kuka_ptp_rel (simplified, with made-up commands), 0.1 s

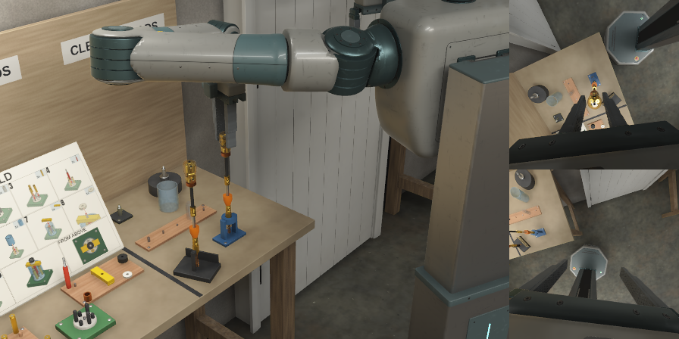R joints 102 18 -76 132 -70 95 -64, 362 -28 456, 0 0 -100, 0 -100 0, 128. L joints 110 75 -119 137 87 -80 -19, 398 373 294, 0 0 -100, -99 -17 0, 40. Torso joints 866. Base. Camera -1003 885 1032, 81 -34 -48, -40 -92 -2

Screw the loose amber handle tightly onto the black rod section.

L: PTP_REL {A1 -0.08, A2 0.03, A3 0.07, A4 0.07, A5 -0.05, A6 -0.01, A7 11.87}
